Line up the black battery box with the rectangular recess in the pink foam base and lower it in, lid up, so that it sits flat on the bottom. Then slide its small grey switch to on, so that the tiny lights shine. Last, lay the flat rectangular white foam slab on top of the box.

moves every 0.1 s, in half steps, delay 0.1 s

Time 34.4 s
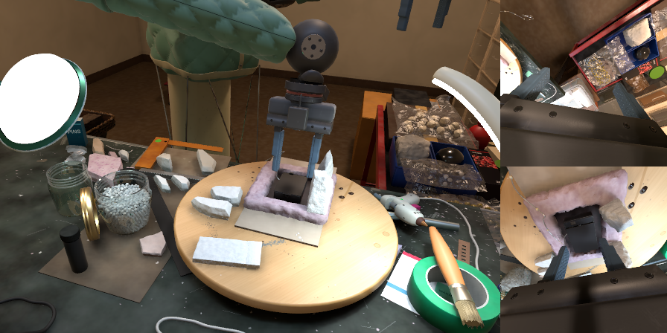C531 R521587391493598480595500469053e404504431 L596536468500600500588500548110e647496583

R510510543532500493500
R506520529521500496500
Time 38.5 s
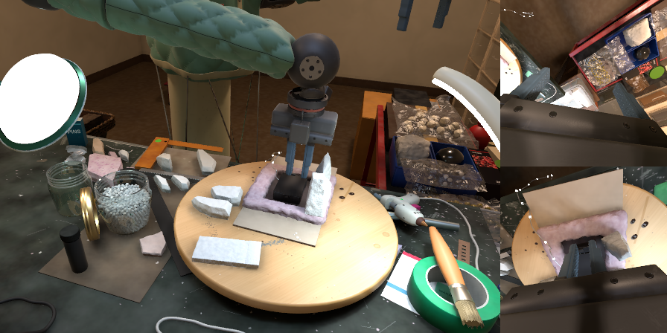C531 R524594399498600501595502469019e405511430 L596536468500600500588500548110e647496583

R488454488498516503503
R483460478498524503506
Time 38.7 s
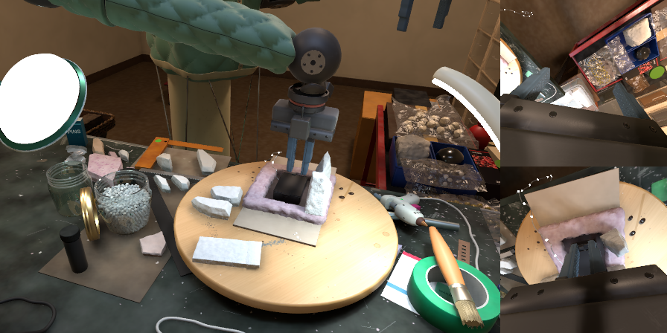C531 R523591398497600500594503467017e404509431 L596536468500600500588500547110e647496583

R477472468497530505500
R469480461495534504503
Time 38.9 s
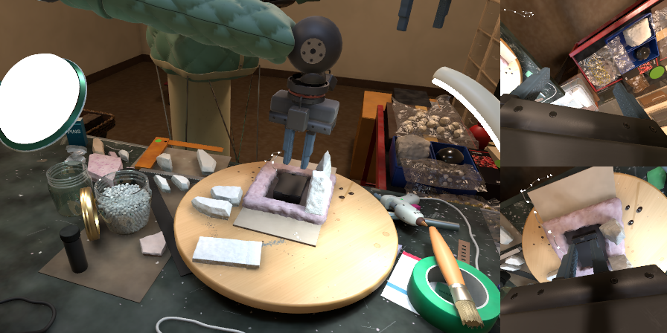C531 R522587396496600500591504459023e404507431 L596536468500600500588500547110e647496583

R469484459495534504500
R469484459495534504504e512494500
